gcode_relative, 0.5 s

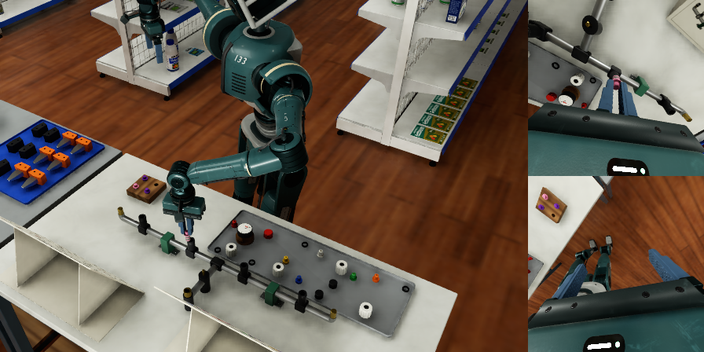R 300 -296 1226, 0 0 -100, 0 -100 0, 110. L 435 366 997, 0 0 -100, 78 -63 0, 11. Base. Camera 721 1441 2127, -34 -68 -65, -90 44 1

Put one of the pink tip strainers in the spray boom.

T2 G91 G1 X-10.8 Y-11.9 Z-22.9 A0.0 B0.0 C0.0 S8.0
